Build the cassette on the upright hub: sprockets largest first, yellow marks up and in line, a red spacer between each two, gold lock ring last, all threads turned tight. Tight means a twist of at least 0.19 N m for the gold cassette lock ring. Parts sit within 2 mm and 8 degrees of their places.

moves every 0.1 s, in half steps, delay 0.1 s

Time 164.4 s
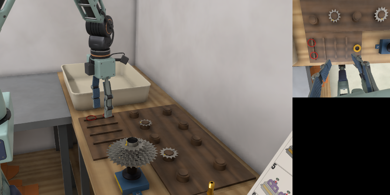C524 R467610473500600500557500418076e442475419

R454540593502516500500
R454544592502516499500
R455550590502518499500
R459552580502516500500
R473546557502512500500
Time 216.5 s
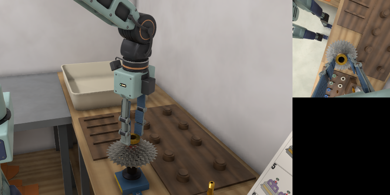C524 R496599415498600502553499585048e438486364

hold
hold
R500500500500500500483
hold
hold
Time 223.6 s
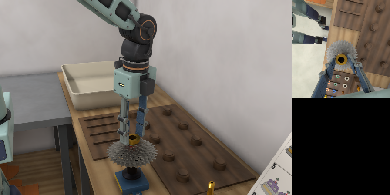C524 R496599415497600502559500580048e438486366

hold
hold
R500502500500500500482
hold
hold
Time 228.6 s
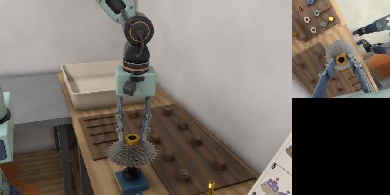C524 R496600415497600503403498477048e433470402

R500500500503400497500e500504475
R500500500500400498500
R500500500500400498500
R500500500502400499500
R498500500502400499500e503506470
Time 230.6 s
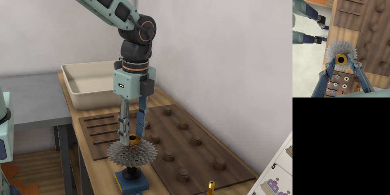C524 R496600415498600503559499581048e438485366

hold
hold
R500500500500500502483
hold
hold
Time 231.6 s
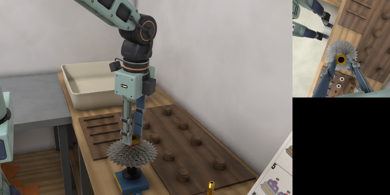C524 R496600415497600502552500586039e439486365

R500500500498596501500
R500500500497602503500
R500500500497604503500
R500500500495604503500e495476546
R500500500495604503500
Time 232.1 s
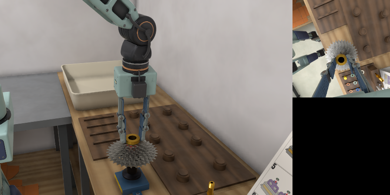C524 R496600415498600503598502518039e436479375

R500500500497604503500
R500500500497606503500
R500500500497604503500
R500500500499604504500e501492529
R500500500499606504500
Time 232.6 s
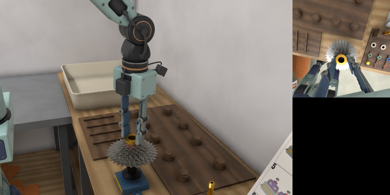C524 R496600415498600502569503427039e434473388

R500500500499606504500
R500500502497604503500
R500500502497602503500
R500500502498604501500e497496520
R500500502498604501500
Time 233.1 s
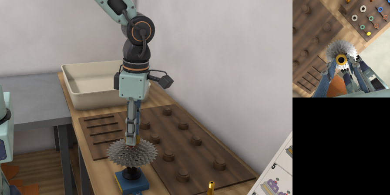C524 R496600415497600502475502403039e434471396

R500500502497606503500
R500500502497604503500
R500500502497604503500
R500500502497604503500
R500500502497604503500
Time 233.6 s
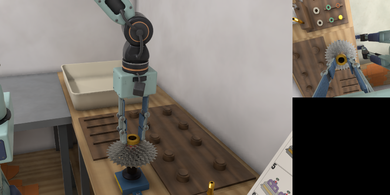C524 R496600415498600503405499469039e433470402

R501500502497604503500
R501500502499604504500e503500511
R501500502499596504500
R501500502499582504500
R502500500500566502500
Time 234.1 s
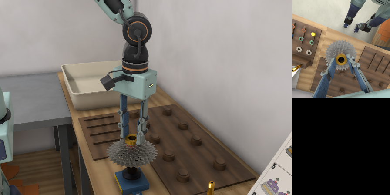C524 R496600415498600503421497561039e433470406

R502500500500554502500
R500500500500536502500
R498500500498518500500
hold
hold
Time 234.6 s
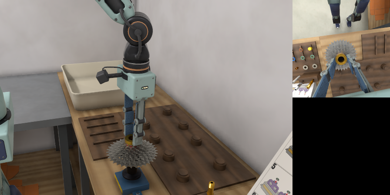C524 R496600415498600503451497587040e433469408

R500500500500530502500
R500500500499554504500
R500500500500540502500
hold
hold
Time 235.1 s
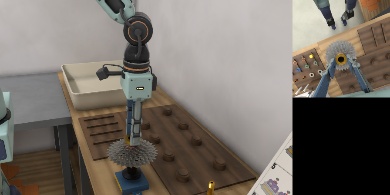C524 R496600415497600502476497597039e433470410

R500500500500516500500
R498502501500532502500e500500525
R498502501500536502500e500502549
R500500502500524500500
R501500502500510500500e499502518
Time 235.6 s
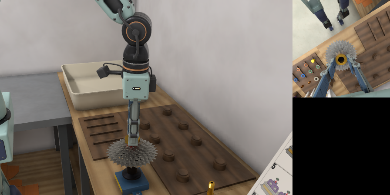C524 R496600415497600503490497599040e433470415

Re501502511
R500500502
R500500502500504500500
R500502502500516502500e501502527
R500502502500530502500e503508561
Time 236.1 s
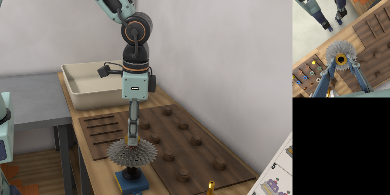C524 R496600414498600502498497600040e433470417

R499502504500538502500e503514579
R499502504498534501500e501516568
R501502504498518500500
hold
R500502502502500500500
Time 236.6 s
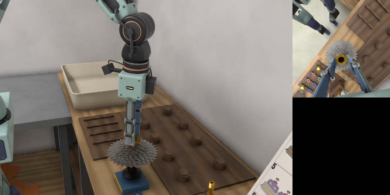C524 R496600414498600502524499597039e433473432

hold
hold
R497504503500524502500e506522559
R499504504500542502500e510542606
R501502504498532501500e507536580
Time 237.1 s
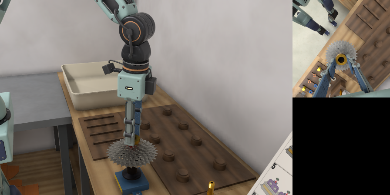C524 R496600414498600503526498596039e434474437

hold
hold
hold
R501502504502502500525
hold
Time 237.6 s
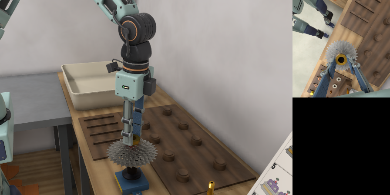C524 R496600414498600502543499590039e434479447

hold
hold
hold
hold
R500492500e495500505
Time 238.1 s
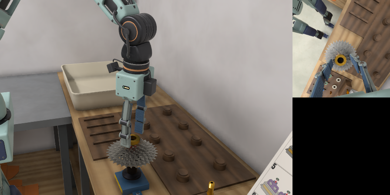C524 R496600415497600503543499590065e435479447

R500480500e489498510
R499460498500492500500e479494511
R495438497500476500500e468492513
R491422496500466500500e459492516
R485414494500464500500e456492518
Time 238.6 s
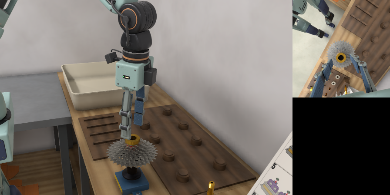C524 R496591414498600502536499593065e430477449

R481424493500466500500e459484500
R483442494500470502500
R487464493500478502500
R495486497
R499496498
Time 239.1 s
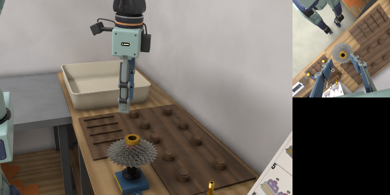C524 R491573413498600502508498600065e419473448

hold
hold
hold
hold
hold
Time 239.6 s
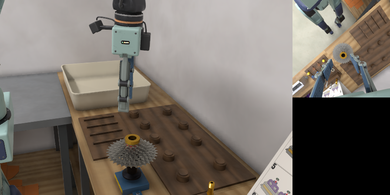C524 R491572413497600502507499600065e419473447

hold
hold
hold
hold
hold
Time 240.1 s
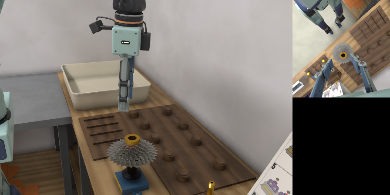C524 R491572413497600502507499600065e419473447

done
